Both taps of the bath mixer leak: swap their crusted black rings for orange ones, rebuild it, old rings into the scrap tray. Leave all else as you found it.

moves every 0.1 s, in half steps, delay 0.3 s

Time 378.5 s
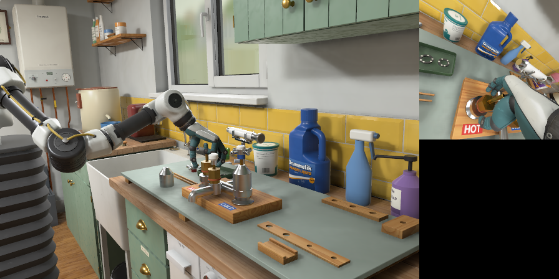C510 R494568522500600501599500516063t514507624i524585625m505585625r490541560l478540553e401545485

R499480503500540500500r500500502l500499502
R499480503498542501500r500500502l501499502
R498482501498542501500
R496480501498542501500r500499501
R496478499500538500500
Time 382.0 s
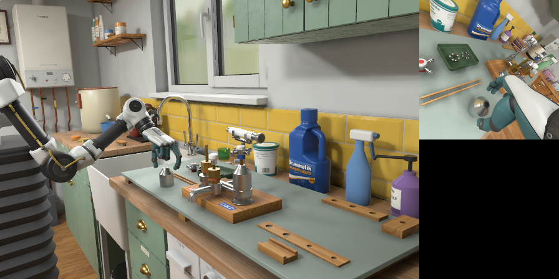C510 R458577554500600500592500461067t515506624i524587625m506587625r490540566l479539559e373567530

hold
hold
hold
Rt500506500i500494500m500495500
hold
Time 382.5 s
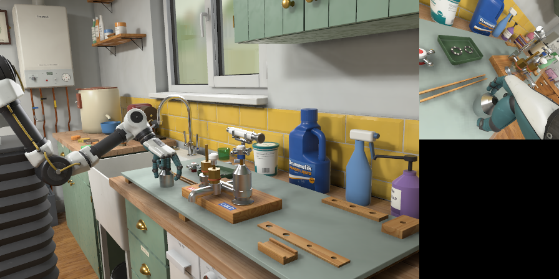C510 R458585554500600500592500461067t515506624i524587625m506587625r490540566l479539559e371569527

Rt500506500i500494500m500495500
Rt500505500i500495500m500495500
Rt500504500i500495500m500495500
Rt500504500i500495500m500495500
Rt500504500i500495500m500495500
Rt500504500i500496500m500495500
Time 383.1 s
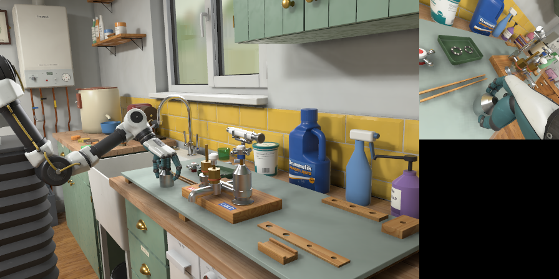C510 R458585554500600501592500461053t515512624i524580625m506581625r490540566l479539559e371569527

Rt500502500i500499500m500499500
Rt501510499i500497500m500497499r500501498l500501499
Rt501517497i499494499m500494498r500500497l500500497
Rt501518497i499493499m500493498r500500497l501500497
R496494501t501518497i499490499m500490498r500500497l501500497
R496486501r500500497
R496472501i499490498r500500497l500500498
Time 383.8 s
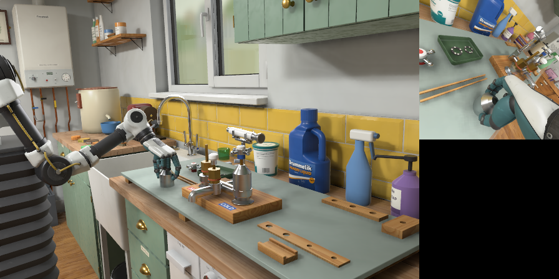C510 R458585554500600501592500461045t515516624i524575625m506577625r490540564l479539558e371569527

R498450501i499491498r500500497l500500498
R503432497
R521416481r500501497l500501498
R541408464
R562410446
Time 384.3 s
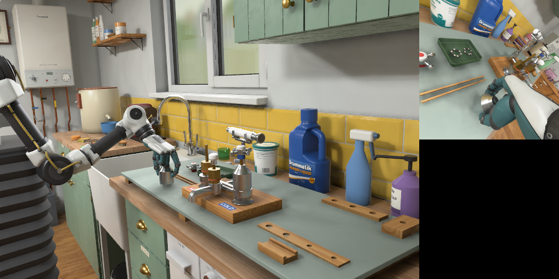C510 R458581554500600501592500461044t515516624i524574625m506576625r490540560l479539554e372568529

R572418437r499501499l500501499
R575426433
R575424433
R574424436r500501499l500501499
R574424436
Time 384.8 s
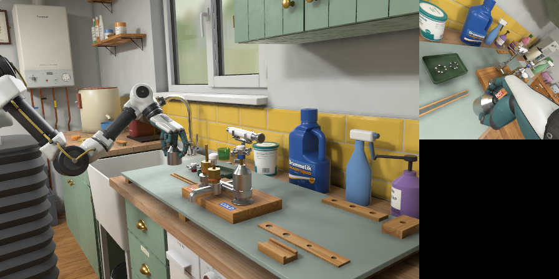C510 R468562545500600501592500461044t515516624i524574625m506576625r490541557l479540552e389560523

R574426436
R572436437
R552476454
R529520472
R508554491
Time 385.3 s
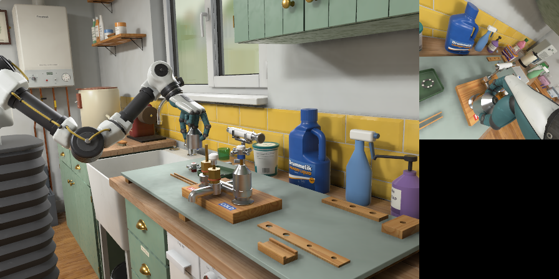C510 R487545529500600501592501461044t515516624i524574625m506576625r490542556l478542551e407545511

R499562498
R496554501
R496538501
R496516501
hold
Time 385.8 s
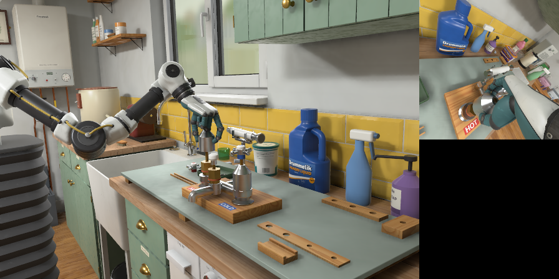C510 R495550522500600501592500461044t515516624i524574625m506576625r490542556l478542551e408543506

hold
hold
hold
R496504499500498500500
R496516499
R496532499
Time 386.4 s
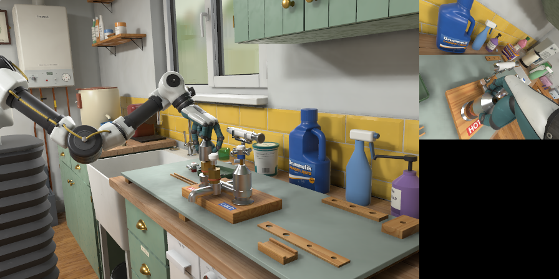C510 R495555522500600500592500461044t515516624i524574625m506576625r490542556l478542551e406545505

R498542501
R498544501
R496536501
R496526499
R496514499
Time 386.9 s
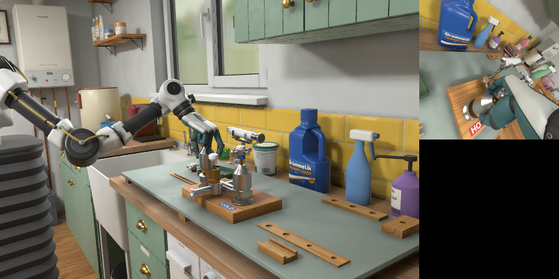C510 R495562522500600500592500462044t515516624i524574625m506576625r490542556l478542551e404547504

R498504501
hold
R496496501
hold
hold
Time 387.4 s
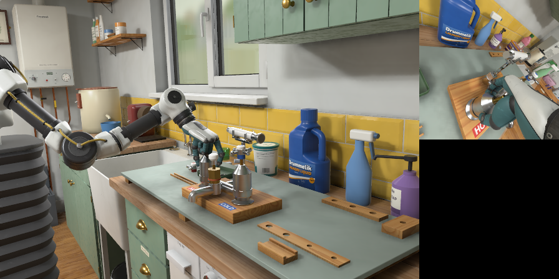C510 R495568522500600501592500462044t515516624i524574625m506576625r490542556l478542551e402550503

Rt500509499i499496499m500495499
R498496501498498501500t500501500i500499500m500499500
Rt500498500i500502500m500502500
Rt500496500i500504500m500504500
Rt500495500i500508500m500507500r500499502l500499501
Ri500506500m500505500r500497503l501497503
R496486499t500499500r500499506l500499504
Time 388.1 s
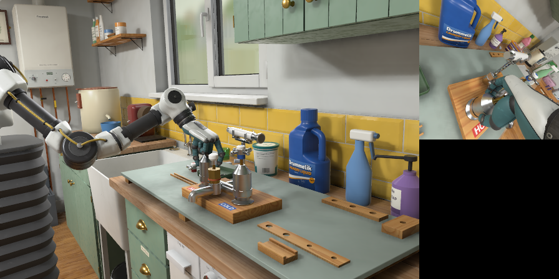C510 R495568522500600500593500462048t515514624i524576625m506577626r490542556l478542551e402549504

R496472499499502498500r500499504l500499503
R496448499r500500503l500501504
R498430501r500500502l501499504
R498416501r500500502l501499504
R496414501r500500502
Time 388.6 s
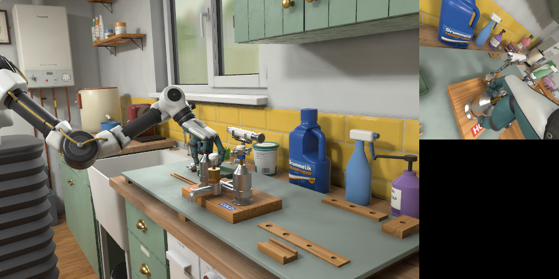C510 R495565522500600500592500462057t515511624i524582625m506583626r490540561l478540555e403549504

R496408506500494500500r500500502
R492412515500486500500r500500502
R486446549500480500500
R477494583501476502500
R473528610501476502500
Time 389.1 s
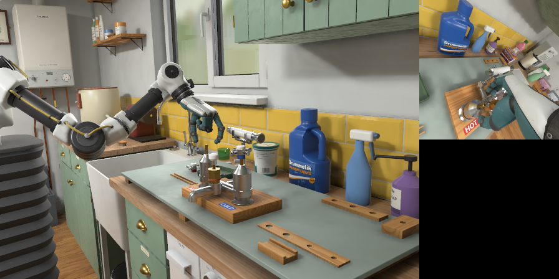C510 R495546523500600500593499464057t515511624i524582625m506583626r490540565l479539559e408543506

R473540612500474500500
R473546612500474500500
R472548608500474500500
R471546610502476499500
R472546608502476499500
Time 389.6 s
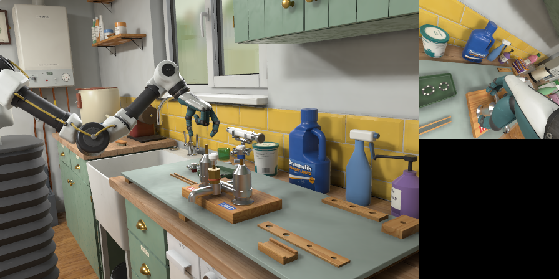C510 R490548544500600500598500483057t515511624i524582625m506583626r490540566l479539559e407544520

R472546608500474500500
R472546608499474498500
R473544610499474498500
R474544607502476499500
R475540597502478499500
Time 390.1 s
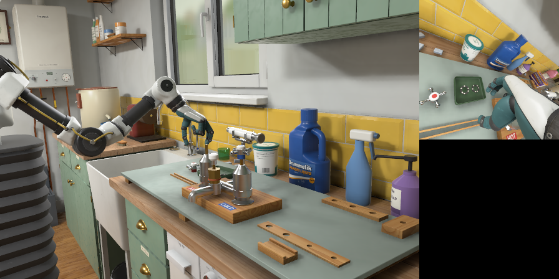C510 R484560570500600500600500504057t515511624i524582625m506583626r490540566l479539559e398549536

R477536583502480499500
R484524560500486500500
R488512540500490500500
R494504519
R496500506
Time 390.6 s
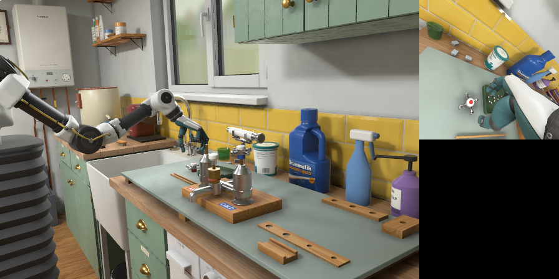C510 R479570593500600500598500522057t515511624i524582625m506583626r490540566l479539559e390548549

hold
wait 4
R501500502t500505500i500495500m500495500
R506508504
R506528504502498499500t500505500i500495500m500495500
R501546504t500504500i500495500m500495500
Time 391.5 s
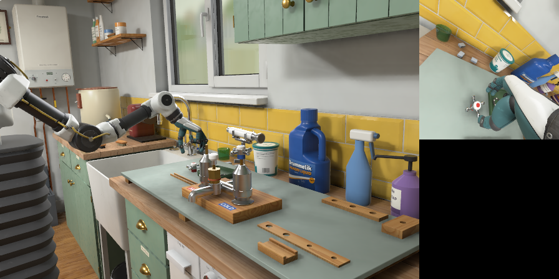C510 R479572597500600500597500525057t515511624i524582625m506583626r490540566l479539559e389547552

R498554501500498500500t500499500i499500500m500499500
R497548499t500504499i499498499m500497499
R497534499t500503500i500499500m500499500
R496522499t500506499i500496500m500496499
R496508501t501511499i500494500m500494499r500500497l500500498
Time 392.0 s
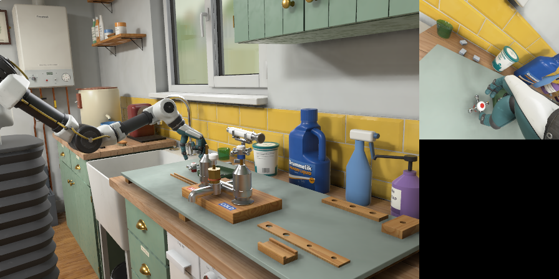C510 R480580597500600500597500526044t515517624i524576625m506576626r490540566l479539559e389548551

R496502501t500499500i500500501m500501500r500500501l501500500
Ri500502500m500502501r500500501l500500501
Rt499494501l500500501
Rm500501500
Rt500505500i500495500m500495500
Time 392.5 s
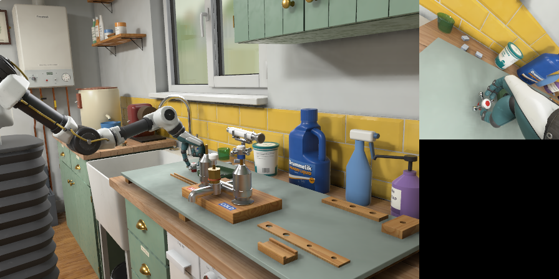C510 R480586597500600500597500526031t516525623i523571625m506571624r490540564l479539558e388549550

Ri500496500
Rt500505500i500496500m500495500
Rt500504500i500496500m500495500
Rt500503500i500496500m500495500
Rt500504500i500496500m500495500
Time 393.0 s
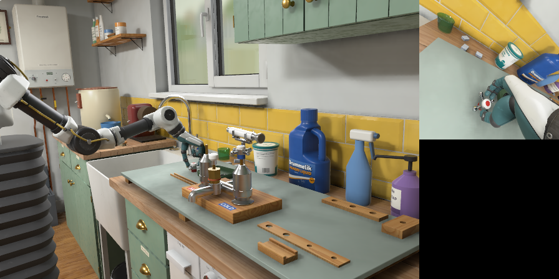C510 R480586597500600500597500526031t515524624i523570625m506570625r490540566l479539560e388549550

Rt500504500i500496500m500495500
Rt500504500i500496500m500499500
Rt500499500i500496500
Ri500495500
Ri500495500
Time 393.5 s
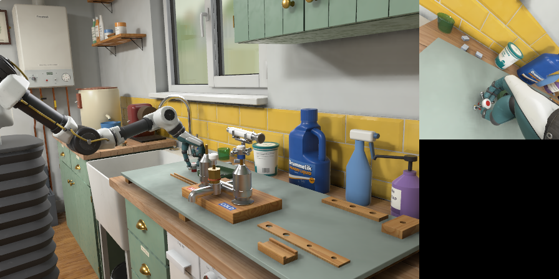C510 R480585597500600500597500526021t515528624i523564625m506563626r490540566l479539560e388549550

Ri500495500
Ri500494500
Ri500493500
Rt501509498i499495498m500496498r500500499
Rt501518495i498493496m500492497r500500497l501500497
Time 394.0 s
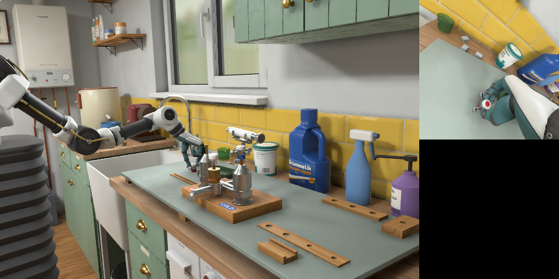C510 R480585597500600500597500526021t515526625i524560626m506564625r490540566l479539560e388549550

Rt502525492i497490495m500490496
Rt502515496i498492497m500496499r500500497
R498490501r500500497l501500497
R498480501t503516496i498490497m499494498
R500464494501502497500t503514497i499491497m499495498r500500497
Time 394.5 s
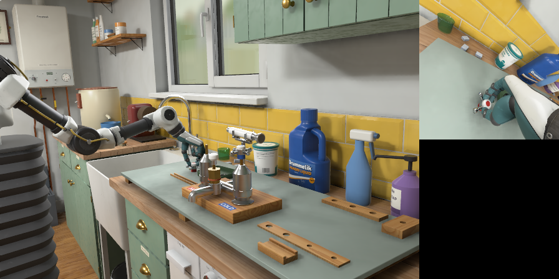C510 R480585597500600500597500526015t514529624i524559626m506561624r490540563l479539557e388549550

R501446483504506499500r500501497l500500498
R503436459504510499500t502513496l500500498
R509432430506514500500t502516495i497490496m500494497r500501498l500501498
R514432407506518500500t503518494i497489496m500493497r500501498
R518430393509518501500t503520493i497488495m500492496l500501499
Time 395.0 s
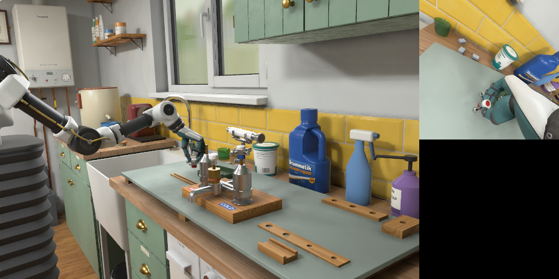C510 R480579595500600502597499524015t515530624i525559626m506561625r490540559l479539554e389549550

R518432393509518501500r499501499l500501499
R518432393508518499500r499501499
R516434396508520499500l500501499
R516432394508520499500
R516432394509520501500r500502499
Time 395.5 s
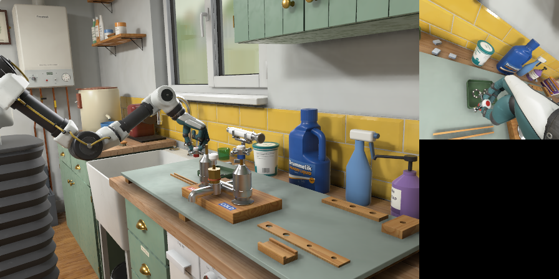C510 R484564573501600508599498510015t515530624i524559626m506560624r490541557l479541552e394552537

R516434394509518501500
R516434394508518499500
R516434394508518499500
R516432394508520499500
R516434394509520501500
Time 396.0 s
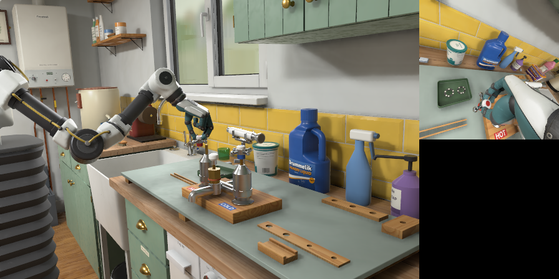C510 R489549548503599515600498494015t515530624i524559626m506560624r490543556l478541551e403549515

R513454405508518499500
R511490423506516500500
R505520450504512501500
R501530477504510501500
R499522496
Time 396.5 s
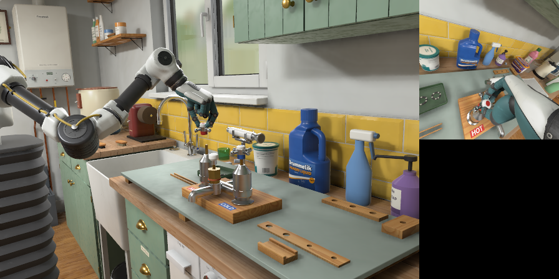C510 R493536523506598521598499478015t515530624i524559626m506560624r490543556l478541551e409537487

R497510503
hold
hold
hold
R496502501498500494500
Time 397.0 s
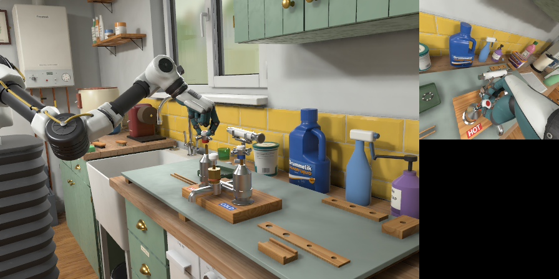C510 R494542519507597523596500473015t515530624i524559626m506560624r490543556l478541551e406534477

R493508504499500492500
R493514504499500492500t502519494
R496510506
R498506507
R499502511
R502500514496500501500
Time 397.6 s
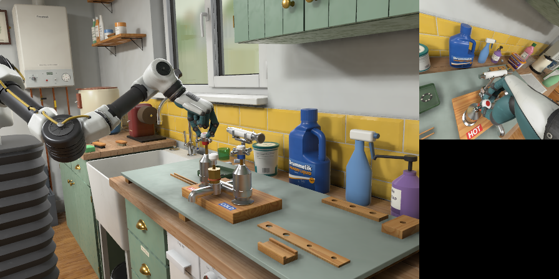C510 R493543519510597523596496473015t515530624i524559626m506560624r490543556l478541551e404535475

R503500516490500503500
R504500518485502505500
R501500516479502507500
R501502515475502508500
R499502509475500506500
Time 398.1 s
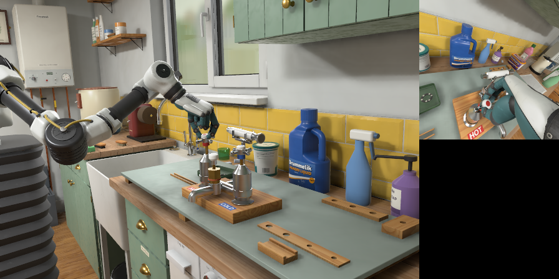C510 R494544521511597521596495473015t515530624i524559625m506560624r490543556l478541551e404539481

R497504505478500505500
R496506501485500505500
hold
hold
hold
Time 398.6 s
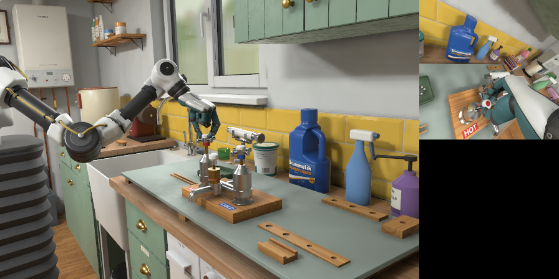C510 R494545523506600503596495473015t515530624i524559625m506560624r490543556l478541551e407543499

R497510499
R497514499
R497522499
R497524499
R497526499
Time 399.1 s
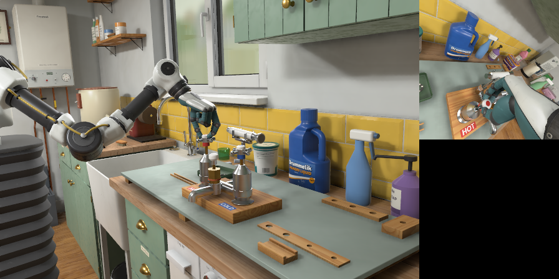C510 R494545523505600500596496473015t515530624i524559625m506560624r490543556l478541551e408543501

R497530499
hold
hold
hold
hold
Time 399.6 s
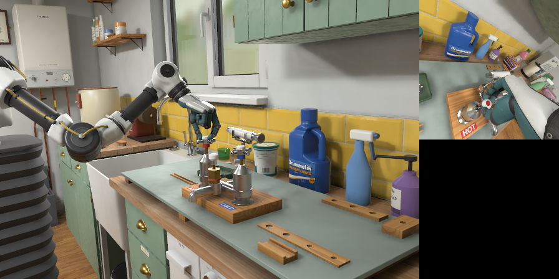C510 R495546523506600500596494473015t515530624i524559625m506560623r490543556l478541551e407543501

R496510499t501510497i499494498m500496499
R496500499t500499500i500499500m500499500
R497498499t500498500i500502500m500502500
Rt500496500i500504500m500504500
R496498501t500491500i500515500m500512501r500499502l500499501
R494496502t500484500i500523499m500521501r500496504l500498505
